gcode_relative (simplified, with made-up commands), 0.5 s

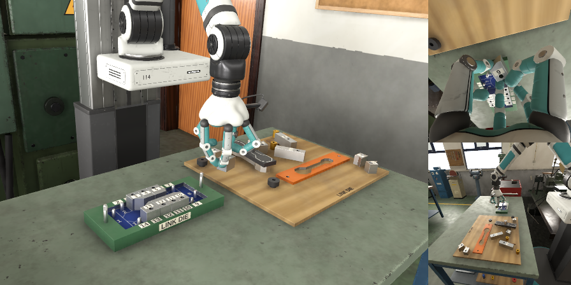R 587 -127 107, 0 0 -100, 38 -92 0, 22, tips 0 -31 147, 26 -8 108, 8 12 146, -6 9 147, -25 -9 108. Base. Camera 1150 -684 457, -68 64 -36, 67 74 6

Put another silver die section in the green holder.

G91 G1 X-31.4 Y-38.0 Z-2.0 A0.1 B0.0 C-54.5 S6.6
